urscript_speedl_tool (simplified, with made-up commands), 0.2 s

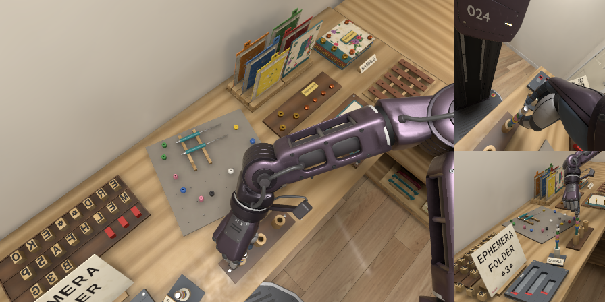R 47 582 63, 16 98 -13, -61 -1 -79, 14, tips 13 21 104, 13 58 106, 6 37 60, -9 34 54, -19 34 48. Camera 737, 3 90 43, 100 -3 0

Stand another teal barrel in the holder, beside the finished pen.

speedl(in_tool([-0.077, -0.026, -0.043, -0.12, 0.00, 0.06]), a=5)
rq_move(212)
set_thumb([0.000, 0.000, 0.000])
set_index([0.000, 0.000, 0.000])
set_middle([0.000, 0.000, 0.006])
set_ring([0.000, 0.000, 0.000])
set_little([0.000, 0.000, 0.000])
